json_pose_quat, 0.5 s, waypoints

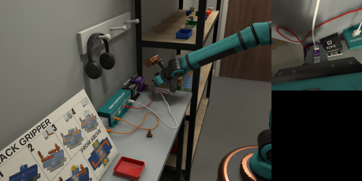R 714 49 73, 70 -16 -70, 22 98 0, 17. Camera 157 1160 682, 46 -76 -45, -86 -50 -3
{"arm": {"position": [0.714, 0.049, 0.073], "rotation": [0.386, 0.101, 0.916, -0.044], "gripper": 0.017}}

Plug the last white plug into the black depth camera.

{"arm": {"position": [0.744, 0.073, 0.055], "rotation": [0.389, -0.042, 0.920, 0.021], "gripper": 0.000}}
